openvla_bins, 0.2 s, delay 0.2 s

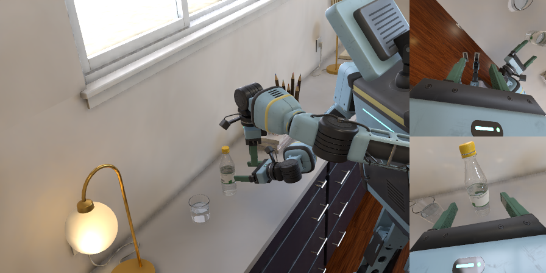R 156 138 1733, -77 5 64, 55 -46 70, 99. L 156 63 1394, 11 88 46, 1 -47 88, 55. Camera 1079, -11 -88 -47

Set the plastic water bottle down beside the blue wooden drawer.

129 128 127 128 128 128 229 128 128 128 128 128 128 128
